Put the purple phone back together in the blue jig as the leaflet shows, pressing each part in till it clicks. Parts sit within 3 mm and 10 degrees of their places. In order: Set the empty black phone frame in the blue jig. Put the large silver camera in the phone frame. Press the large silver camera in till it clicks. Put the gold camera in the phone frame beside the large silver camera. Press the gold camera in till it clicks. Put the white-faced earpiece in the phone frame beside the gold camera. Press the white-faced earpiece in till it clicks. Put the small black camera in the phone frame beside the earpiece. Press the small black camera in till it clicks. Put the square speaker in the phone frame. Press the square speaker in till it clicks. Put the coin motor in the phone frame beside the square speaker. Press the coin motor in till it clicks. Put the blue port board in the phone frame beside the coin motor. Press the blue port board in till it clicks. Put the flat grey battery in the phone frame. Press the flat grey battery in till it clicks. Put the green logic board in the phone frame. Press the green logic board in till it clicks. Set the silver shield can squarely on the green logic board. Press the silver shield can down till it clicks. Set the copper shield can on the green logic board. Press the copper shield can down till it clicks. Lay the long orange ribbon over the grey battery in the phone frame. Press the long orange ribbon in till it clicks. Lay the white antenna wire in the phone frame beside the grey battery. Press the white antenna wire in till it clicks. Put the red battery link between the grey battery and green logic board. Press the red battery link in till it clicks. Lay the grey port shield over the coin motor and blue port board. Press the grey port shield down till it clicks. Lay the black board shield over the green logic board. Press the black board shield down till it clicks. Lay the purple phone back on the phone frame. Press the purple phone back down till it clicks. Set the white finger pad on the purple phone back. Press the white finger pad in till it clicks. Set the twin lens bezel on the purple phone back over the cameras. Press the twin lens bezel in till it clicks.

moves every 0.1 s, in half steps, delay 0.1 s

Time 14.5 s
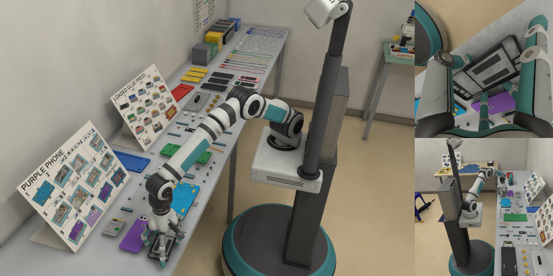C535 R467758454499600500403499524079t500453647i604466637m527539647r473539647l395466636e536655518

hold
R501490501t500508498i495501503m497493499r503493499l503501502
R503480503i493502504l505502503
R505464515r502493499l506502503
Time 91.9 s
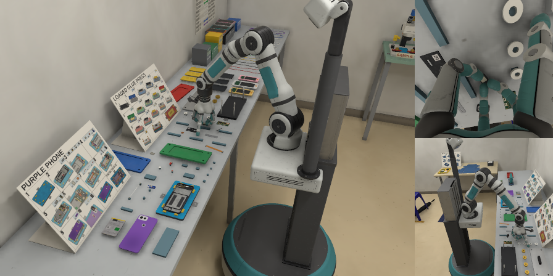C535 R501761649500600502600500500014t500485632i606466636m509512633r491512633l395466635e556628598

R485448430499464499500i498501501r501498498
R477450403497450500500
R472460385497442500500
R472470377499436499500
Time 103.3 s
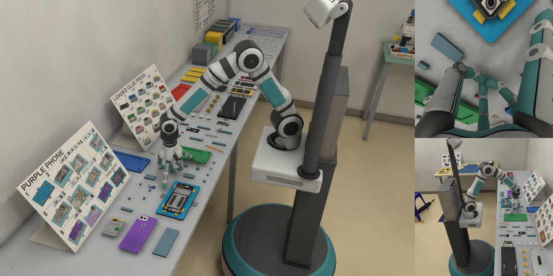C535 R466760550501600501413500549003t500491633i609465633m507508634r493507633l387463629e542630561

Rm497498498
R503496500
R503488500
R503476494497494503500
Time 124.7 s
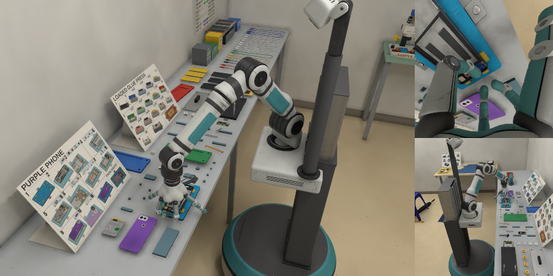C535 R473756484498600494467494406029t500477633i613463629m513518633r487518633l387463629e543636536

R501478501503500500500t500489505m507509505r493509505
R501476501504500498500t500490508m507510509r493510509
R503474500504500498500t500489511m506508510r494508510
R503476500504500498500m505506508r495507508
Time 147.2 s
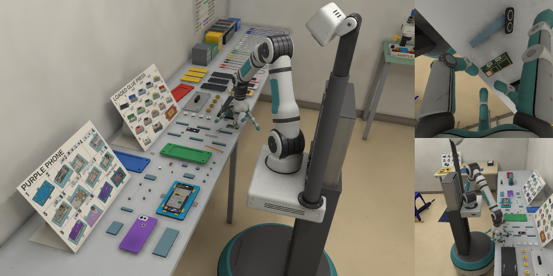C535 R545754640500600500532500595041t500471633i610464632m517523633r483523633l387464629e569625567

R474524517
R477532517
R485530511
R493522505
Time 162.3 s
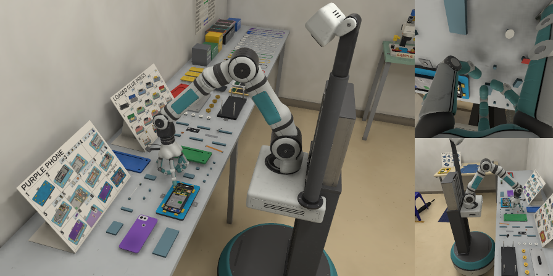C535 R470757544515598484590493542025t500479633i614463627m512517632r488517632l387464629e536629539

Ri495502504
Ri495502504
R503490500i494502505
R501478501500500500500i496502504
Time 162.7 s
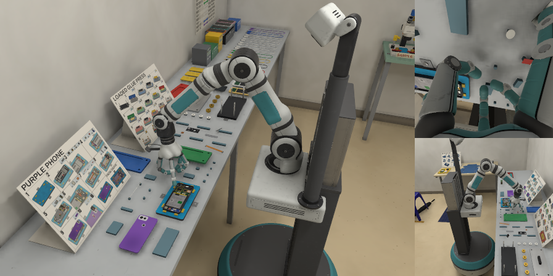C535 R469757544515598484590493542025t500479633i612464629m512517632r488517632l387464629e536629539

R497468506506498505500i497501503
R493466510513496512500i501500500
R484476521518492519500i503499498
R472488534519488520500
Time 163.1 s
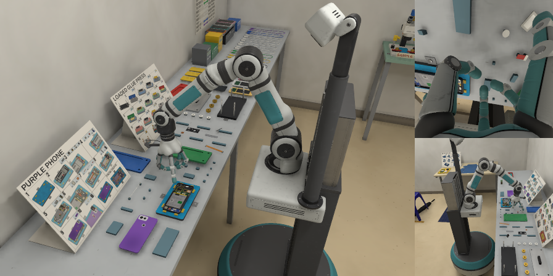C535 R468751545511599489590495543025t500479633i608465633m512517632r488517632l387464629e541627537

R456494552513482515500i504499497
R441498565507476507500
R444508565503478503500
R454518550501482501500
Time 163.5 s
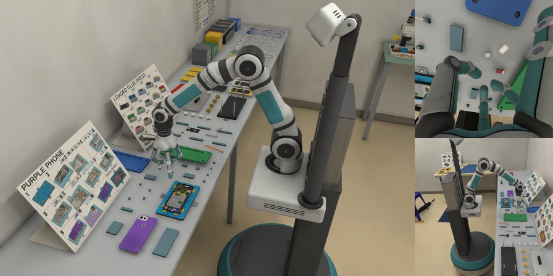C535 R458750555501600500584499555025t500479633i613464629m512517632r488517632l387464629e539628539

R475526531501488501500
R489530515
R497520506499498501500
hold
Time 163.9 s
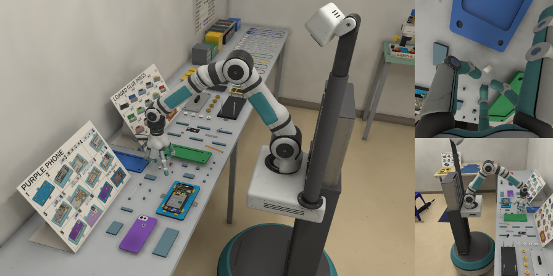C535 R451755563501600500578499562025t500479633i613464629m512517632r488517632l387464629e531633542

hold
hold
R499510507499500499500
R495524514497500497500
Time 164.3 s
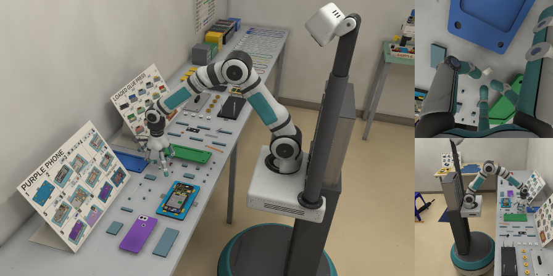C535 R451756563500600500578500563025t500479633i613464629m512517632r488517632l387464629e531633543

R496528513497500497500
R500522506
R501512501
hold
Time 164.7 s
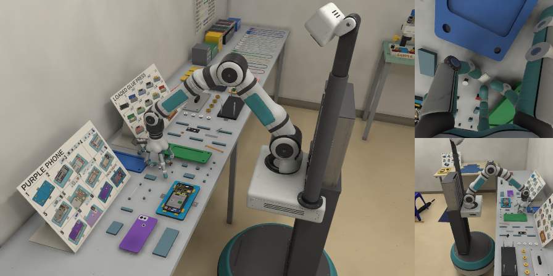C535 R450762565502600498578500563025t500479633i613464629m512517632r488517632l387464629e527637545

hold
Rt500502500m499499500r501499500
Rt500505500m497496500r503496500
hold
Rt500505500m497496500r503496500
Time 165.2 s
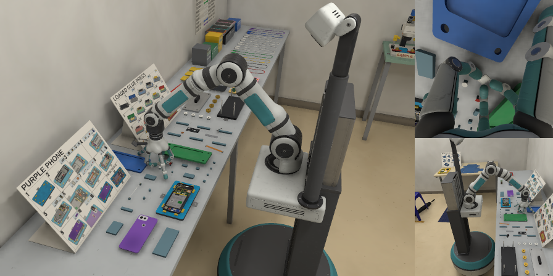C535 R450762565502600498578500563020t500482633i613464629m511515632r489515633l387464629e527637545

Rt500505500m497496500r503496500
Rt500505500m497496500r503496500
Rt500501499m500499499r500499499
Rt500501498i497501502m500499498r501498498l504501503
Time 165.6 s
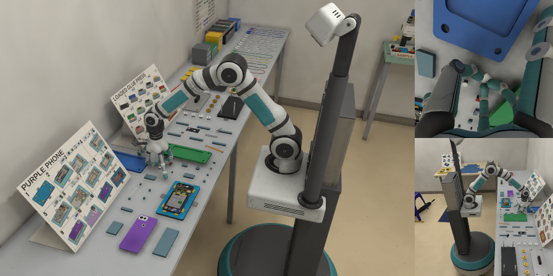C535 R450762565502600498578500563013t500486634i613464629m508512634r492512634l387464629e527637545

Ri496501504r501498497l505501505
Ri495501504l505502505
Ri494502505l505502504
Rl503501502
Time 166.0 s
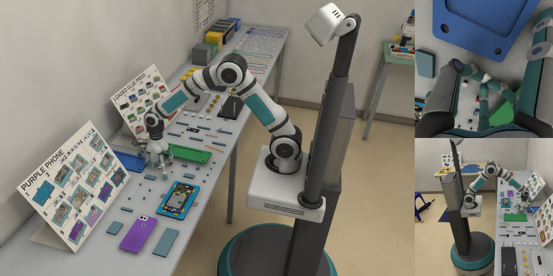C535 R450762565502600498578500563013t500486632i611464631m509512632r492512633l391465633e527637545

Ri494502505r500498499
R503498500
R501492501i494502505
R503482500
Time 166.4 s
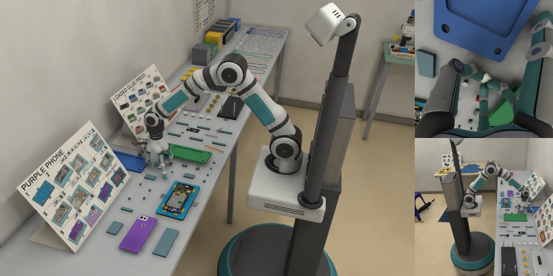C535 R450762565501600498578500563013t500485633i608465633m509512632r491512632l396467637e527637545

R508464491500496500500
R517446475501492501500
R530444449503484503500
R543454426501476501500
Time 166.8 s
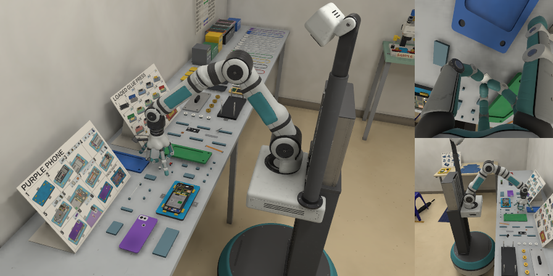C535 R452753561501600499575500566013t500485633i604467637m509512632r491512632l398467638e532633542

R554470405501470501500
R560486395500466500500
R563496392499464499500i499500501m500500501
R560500395499466499500
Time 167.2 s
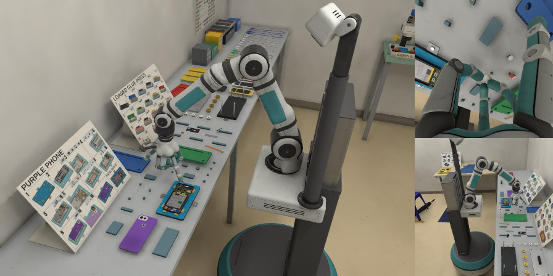C535 R464748540500600501558499582013t500485633i604467637m508512632r491512632l398467638e544625534

R555506407497470497500
R546512426496474496500i502499498
R529520453496484496500
R514526475497492497500
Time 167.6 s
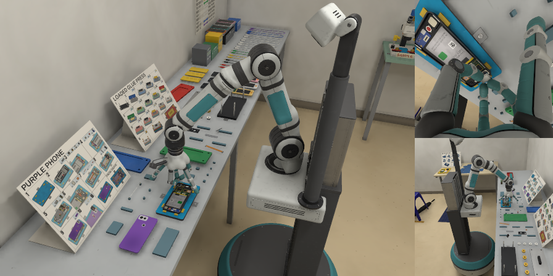C535 R475750521502600500539500592013t500486632i603466637m508512633r491512633l398467638e552622528

R508518491i499500500
hold
R501498501500500500500i497501502
hold
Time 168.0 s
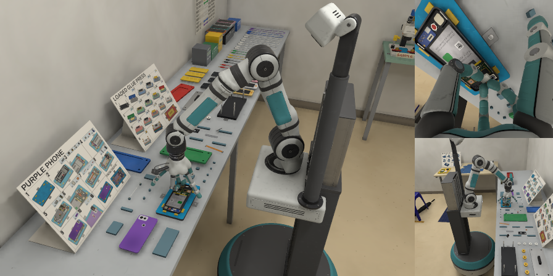C535 R476754519503600499537500593013t500486632i603466637m508512633r491512633l398467638e550622527

R501500501
R503508500
R506514500
R504516501
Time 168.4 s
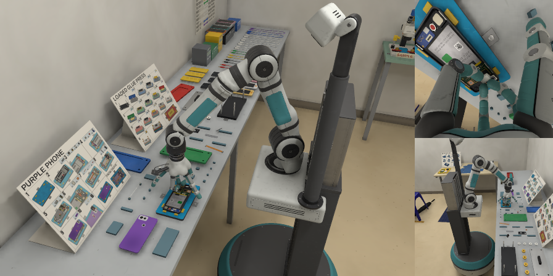C535 R476755519503600499537500593013t500486632i602467638m508512633r491512633l398467638e549623527

R501512501
hold
hold
R503498500
hold
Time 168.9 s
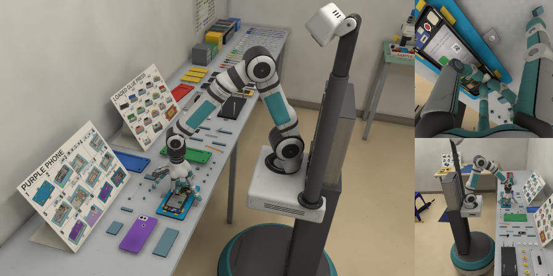C535 R477757519503600499537500593013t500486632i602467638m508512633r491512633l398467638e547623526

Rt500501499l496499497
Rr500499500l499500499
Rt500499500r500501500l499500500
Rm501501500r499501500
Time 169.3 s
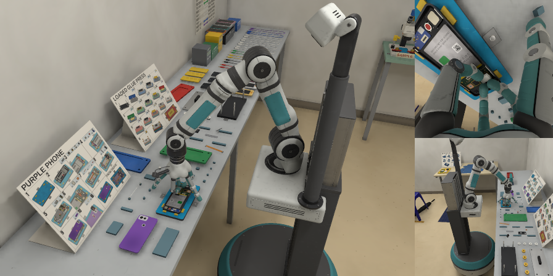C535 R477757519503600499537500593013t500485632i602467638m508512633r491512633l397467638e547623526

Rt500498500
Rt500497500i502499499m502502500r498502500l497499498
Rt500494500i506498495m504505500r497505500l494498495
Ri508498494r497505500l492497494
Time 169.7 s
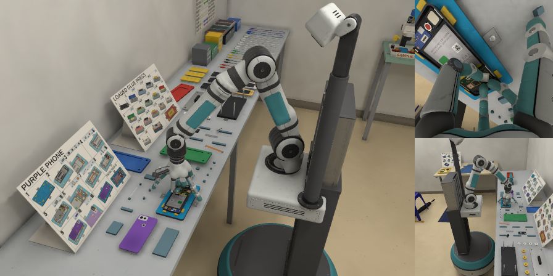C535 R477757519503600499537500593016t500484632i602466638m509513633r490513633l397467638e547623526

Rt500496500i508498494m503504500l493497494
Ri506498495l495498495
Ri503499497l497499497
hold
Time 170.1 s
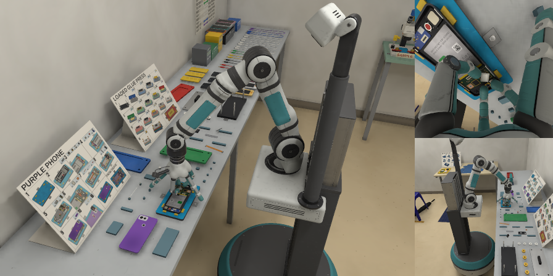C535 R477757519503600499537500593027t500478632i611464631m513517633r487518633l390464632e547623526

Ri503499497l496499496
hold
R501496501
R501492501
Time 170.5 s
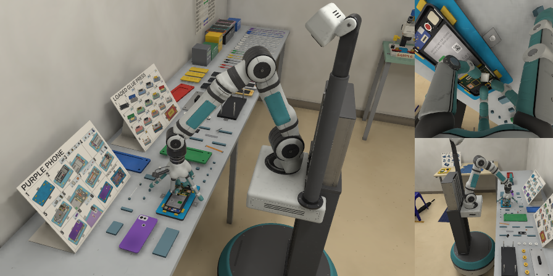C535 R477757519503600499537500593028t500478632i611464631m513518633r487518633l390464632e547623526

R501490501
R501486501
R501484501
hold
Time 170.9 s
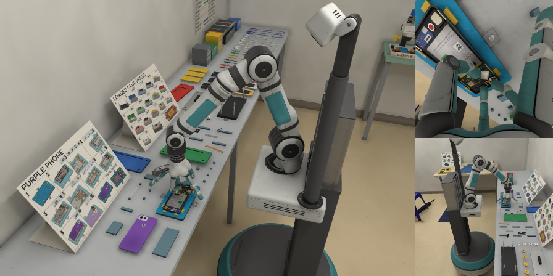C535 R477755519503600499537500593028t500478632i612464630m513518633r487518633l390464632e549623527

hold
hold
R504486501
R506476500500500503500
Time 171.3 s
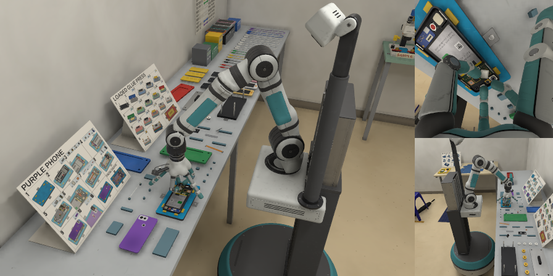C535 R477754519503600499537500593028t500478632i612464630m513518633r487518633l390464632e549623527

R511478497502500504500
R514488497502500504500
R510494498
hold
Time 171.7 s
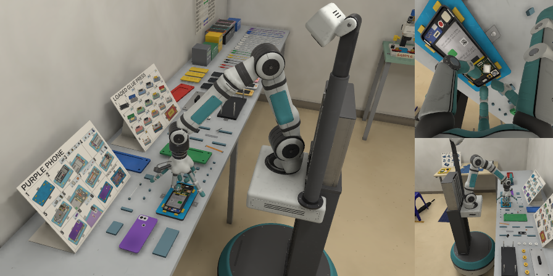C535 R479751518500600500537500593028t500478632i612464630m513518633r487518633l390464632e554621527

hold
R486488501500490500500
R466480502500476500500
R441482503500462500500
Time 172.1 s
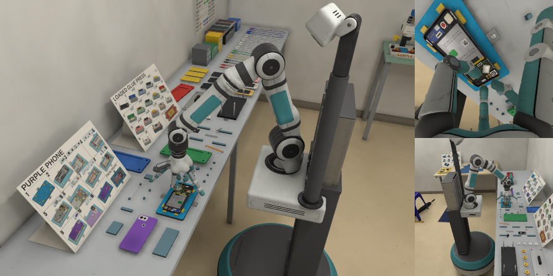C535 R476749518500600500532500595028t500478632i612464630m513518633r487518633l390464632e554621527

R421486504500450500500
R410494504502440504500
R408498506502438510500
R427502503502450521500
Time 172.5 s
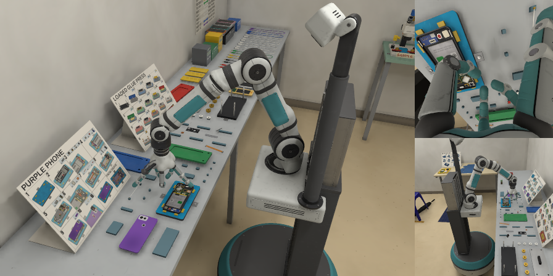C535 R458747518499600501492499600028t500478632i612464630m513518633r487518633l390464632e544625526

R449506502503464530500
R473516503501478528500
R487524502500490521500
R494522500501496511500
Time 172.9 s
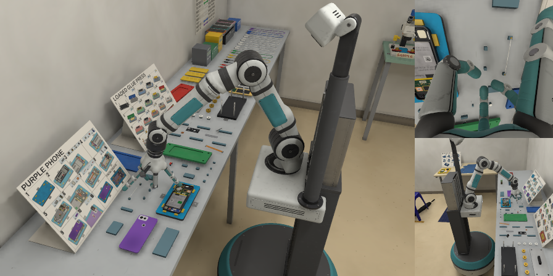C535 R448750519481598500469494595028t500478632i612464630m513518633r487518633l390464632e540627526

R496516499
R499508499l498499498
R501504501l498499498
Rl497499497
